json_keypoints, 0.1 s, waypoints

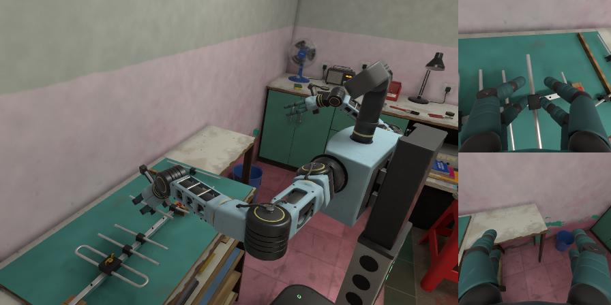R 501 -406 290, 87 0 -50, 0 -100 0, 112, tips 19 -66 131, 19 66 131, -19 66 131, -19 -66 131. L 492 478 169, 66 -11 -74, 1 -99 15, 27, tips 19 22 131, 19 -21 131, -19 -17 131, -19 15 130. Base. Camera -201 963 804, 55 -69 -47, -75 -65 9
{"right": {"points": [396.9, -406.2, 349.0, 501.0, -340.1, 289.6, 501.3, -471.8, 289.5], "thumb": [18.6, -66.0, 131.1], "index": [18.6, 65.9, 131.1], "middle": [-18.6, 65.9, 131.1], "ring": [-18.6, -65.9, 131.2]}, "left": {"points": [412.5, 491.2, 258.5, 492.0, 455.3, 172.9, 491.4, 501.4, 165.6], "thumb": [18.6, 21.7, 130.9], "index": [18.6, -21.2, 130.9], "middle": [-18.6, -16.6, 130.6], "ring": [-18.6, 14.7, 130.0]}, "base": [0.0, 0.0, 0.000]}

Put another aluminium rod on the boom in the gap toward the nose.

{"right": {"points": [398.0, -402.8, 349.7, 502.2, -336.7, 290.4, 502.4, -468.4, 290.2], "thumb": [18.6, -65.8, 131.2], "index": [18.6, 65.7, 131.2], "middle": [-18.6, 65.7, 131.2], "ring": [-18.6, -65.7, 131.2]}, "left": {"points": [413.1, 493.8, 256.1, 493.2, 458.2, 170.8, 492.1, 504.8, 163.4], "thumb": [18.6, 21.8, 131.0], "index": [18.6, -21.8, 130.7], "middle": [-18.6, 0.2, 123.8], "ring": [-18.6, 0.4, 124.3]}, "base": [-0.2, -1.1, 0.000]}
